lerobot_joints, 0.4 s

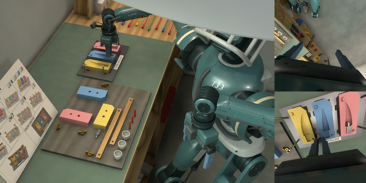R joints 82 108 -93 91 -88 79 23, 251 -633 76, 0 0 -100, -64 -77 0, 13. L joints -10 129 39 117 -45 92 -135, 323 263 345, 0 0 -100, 0 100 0, 110. Torso joints 405. Base. Camera 879 947 1336, -34 -67 -66, -91 42 4
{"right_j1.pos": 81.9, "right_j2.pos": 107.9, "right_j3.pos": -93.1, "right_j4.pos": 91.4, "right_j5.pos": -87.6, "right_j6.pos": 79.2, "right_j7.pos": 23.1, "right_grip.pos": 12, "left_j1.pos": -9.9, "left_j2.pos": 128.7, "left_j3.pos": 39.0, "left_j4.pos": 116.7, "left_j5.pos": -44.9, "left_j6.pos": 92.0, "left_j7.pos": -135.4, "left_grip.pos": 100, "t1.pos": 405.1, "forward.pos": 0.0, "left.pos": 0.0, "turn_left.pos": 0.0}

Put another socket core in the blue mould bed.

{"right_j1.pos": 80.7, "right_j2.pos": 106.7, "right_j3.pos": -94.7, "right_j4.pos": 84.6, "right_j5.pos": -86.2, "right_j6.pos": 76.6, "right_j7.pos": 17.2, "right_grip.pos": 0, "left_j1.pos": -9.9, "left_j2.pos": 128.7, "left_j3.pos": 39.0, "left_j4.pos": 116.7, "left_j5.pos": -44.9, "left_j6.pos": 92.0, "left_j7.pos": -135.4, "left_grip.pos": 100, "t1.pos": 405.1, "forward.pos": -0.1, "left.pos": -0.1, "turn_left.pos": 0.0}
